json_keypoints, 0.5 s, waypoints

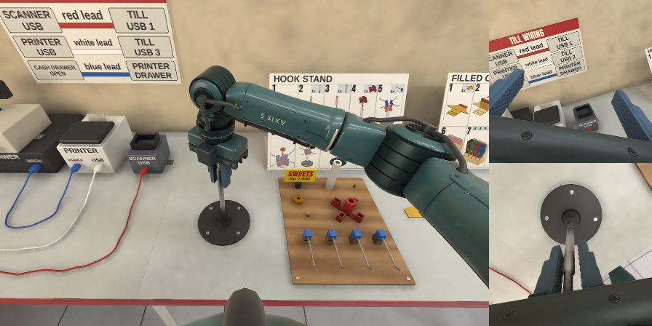R 479 53 165, 1 1 -100, -52 -86 -2, 19. L 387 362 446, 98 -18 -7, -19 -88 -44, 110. Base. Head 0 42. Camera 113 0 542, 74 0 -67, 0 -100 0
{"right": {"points": [478.3, 51.6, 285.2, 489.5, 70.2, 165.6, 469.1, 36.5, 164.9]}, "left": {"points": [269.7, 383.2, 454.4, 375.1, 304.7, 417.7, 399.9, 419.1, 474.3]}, "base": [0.0, 0.0, 0.000], "head": [0.001, 0.733]}

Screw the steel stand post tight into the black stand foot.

{"right": {"points": [477.5, 51.2, 285.0, 468.8, 70.3, 165.2, 488.0, 35.9, 164.8]}, "left": {"points": [269.6, 383.6, 454.2, 375.0, 305.0, 417.5, 399.8, 419.4, 474.1]}, "base": [-0.1, -0.1, 0.000], "head": [0.003, 0.731]}
